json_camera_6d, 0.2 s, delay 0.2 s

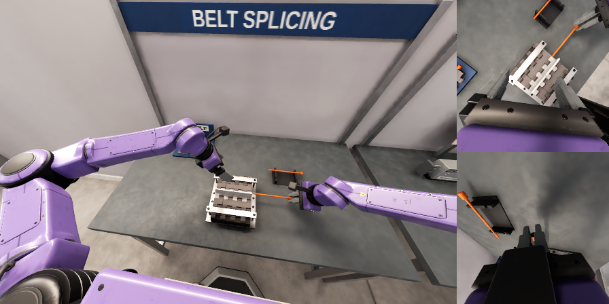R 265 192 627, -21 36 91, -13 91 -39, 12. L -17 56 561, 45 47 76, 37 68 -63, 92. Base. Camera 1495, 0 -68 -73
{"right": {"position": [0.265, 0.192, 0.627], "rotation": [0.969, 0.198, 0.146, -0.128, 0.913, -0.388], "gripper": 0.012}, "left": {"position": [-0.017, 0.056, 0.561], "rotation": [0.813, -0.568, -0.126, 0.374, 0.677, -0.634], "gripper": 0.092}, "base": [0.000, 0.000, 0.000]}

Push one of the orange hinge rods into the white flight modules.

{"right": {"position": [0.213, 0.186, 0.632], "rotation": [0.969, 0.198, 0.147, -0.128, 0.913, -0.387], "gripper": 0.000}, "left": {"position": [-0.017, 0.056, 0.561], "rotation": [0.813, -0.568, -0.127, 0.374, 0.677, -0.634], "gripper": 0.092}, "base": [0.000, 0.000, 0.000]}
